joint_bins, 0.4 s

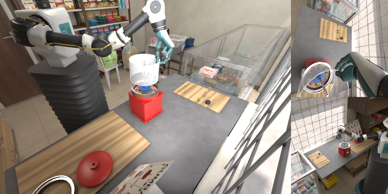R joints 71 -16 53 -14 -110 -14, 616 -109 325, -32 -30 -90, 88 27 -40, 0, tips 15 41 124, 24 55 126, 6 55 125, -10 43 56, -22 42 51. Torso joints 432. Base. Camera 664 -738 584, -15 78 -61, 99 17 -3

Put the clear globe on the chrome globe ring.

120 128 132 126 132 127 0 128 128 128 128 128 128 128 128 128 128 128 128 128 128 128 128 128 128 128
